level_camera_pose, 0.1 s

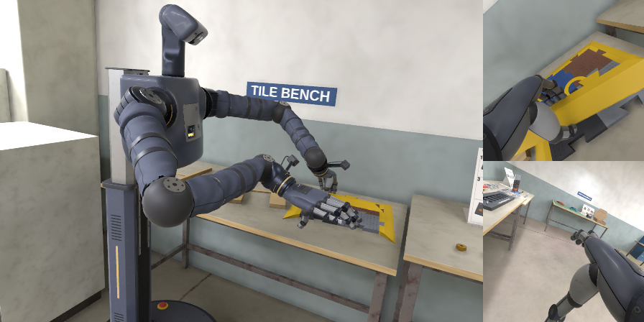R 238 346 753, 48 87 -10, 62 -42 -66, 96, tips 15 -36 106, 22 130 107, 4 130 108, -12 131 104, -31 125 83. L 377 427 1234, 19 98 9, -51 18 -84, 50, tips 15 -14 124, 21 -79 125, 4 -79 126, -13 -80 122, -28 -76 109. Base. Camera 530, 2 24 97, 100 -6 0
R560586438548587490562458434096t500500500i500500500m500500500r500500500l500500500 L594607558519598509449518416050t500500500i500500500m500500500r500500500l500500500 B500500500

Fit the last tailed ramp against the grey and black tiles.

Ri500501500 L598609546518598511458518411035t500478496i499512499m500507499r500503499
